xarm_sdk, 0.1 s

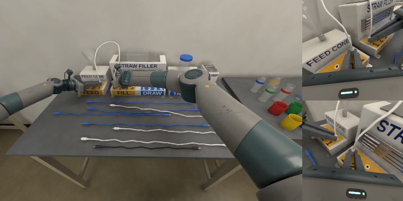R 837 261 67, 63 51 -58, 63 -78 0, 12. L 838 384 66, 71 -57 -42, -63 -78 0, 12. Base. Camera 141 6 567, 72 1 -69, 2 -100 0
right.set_servo_cartesian([836.5, 261.4, 66.7, 179.9, -54.5, 39.3])
right.set_gripper_position(78)
left.set_servo_cartesian([837.6, 383.5, 66.2, 179.6, -64.9, -38.4])
left.set_gripper_position(78)
base.move(0.0, 0.0, 0.0)

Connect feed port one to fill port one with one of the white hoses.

right.set_servo_cartesian([836.6, 261.8, 69.4, 179.8, -55.1, 39.3])
right.set_gripper_position(144)
left.set_servo_cartesian([837.1, 383.7, 67.2, 179.4, -64.9, -38.2])
left.set_gripper_position(144)
